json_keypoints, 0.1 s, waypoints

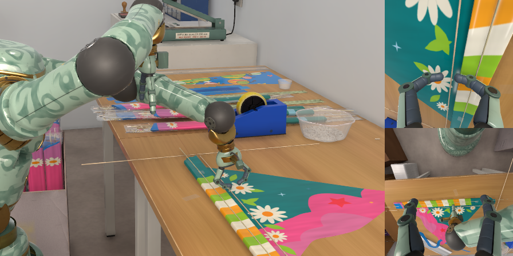R 329 -141 954, 0 0 -100, 0 100 0, 83, tips 0 -50 96, 0 49 97. L 532 -127 742, 26 1 -97, -97 -2 -26, 12, tips 0 12 85, 0 -12 86. Camera 90 -1201 1271, 28 90 -32, 96 -29 3
{"right": {"points": [329.6, -141.2, 1073.7, 329.4, -192.7, 953.7, 329.4, -89.5, 953.8], "thumb": [0.0, -49.5, 96.5], "index": [0.0, 49.0, 96.9]}, "left": {"points": [500.5, -127.9, 858.0, 515.9, -127.0, 737.9, 547.2, -126.5, 746.3], "thumb": [0.0, 11.7, 84.9], "index": [0.0, -11.5, 85.5]}}

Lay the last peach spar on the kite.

{"right": {"points": [329.7, -140.2, 1074.5, 329.4, -191.8, 954.5, 329.4, -88.6, 954.5]}, "left": {"points": [497.3, -121.3, 866.8, 512.1, -121.5, 746.5, 544.7, -121.3, 755.3], "thumb": [0.0, 12.8, 85.0], "index": [0.0, -12.1, 84.6]}}
